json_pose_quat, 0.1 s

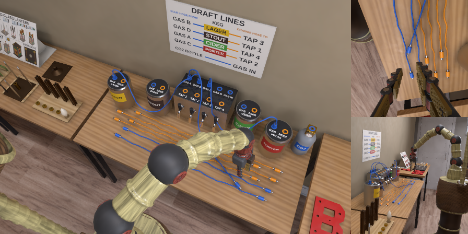R 529 -312 987, -3 -15 -99, 98 -21 0, 32. Base. Camera -8 -294 2242, 46 26 -85, 41 -91 -6
{"arm": {"position": [0.529, -0.312, 0.987], "rotation": [0.048, 0.776, 0.627, -0.057], "gripper": 0.032}, "base": [0.000, 0.000, 0.000]}

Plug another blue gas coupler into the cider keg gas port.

{"arm": {"position": [0.523, -0.332, 0.924], "rotation": [0.042, 0.857, 0.509, -0.068]}}
